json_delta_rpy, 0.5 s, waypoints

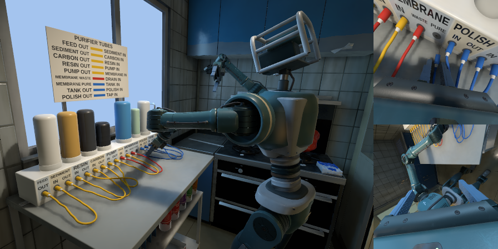R 450 -69 438, -32 65 -69, 35 -60 -72, 110. L 606 275 30, 48 39 -79, 62 -78 0, 21. Base. Camera -293 778 431, 74 -64 -22, -65 -76 4

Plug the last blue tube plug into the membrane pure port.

{"right": {"position": {"x": 0.8, "y": -0.5, "z": -0.4}, "rotation": {"roll": 0.0, "pitch": 0.1, "yaw": 0.0}}, "left": {"position": {"x": 12.9, "y": 6.6, "z": -15.4}, "rotation": {"roll": -0.2, "pitch": -0.3, "yaw": -0.5}, "grip": 0.00}, "base": {"forward": 0.9, "left": 0.1, "turn_left": 0.0}}
